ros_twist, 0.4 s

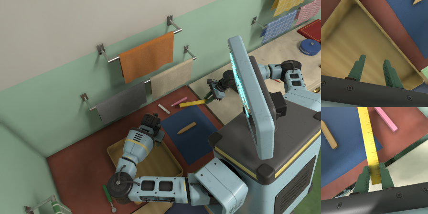R 475 -191 61, 24 46 -86, 88 -47 -1, 23. L 430 251 118, -1 0 -100, -88 -47 1, 41. Base. Camera -16 511 1220, 45 -32 -83, -61 -79 -3

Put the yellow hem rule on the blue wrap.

right_twist: {linear: {x: -0.028, y: 0.087, z: -0.004}, angular: {x: 0.00, y: -0.01, z: 0.31}}
right_gripper: {position: 0.014}
left_twist: {linear: {x: -0.005, y: 0.220, z: 0.002}, angular: {x: 0.02, y: -0.01, z: 0.60}}
left_gripper: {position: 0.044}
cmd_vel: {linear: {x: 0.000, y: 0.000}, angular: {z: 0.000}}
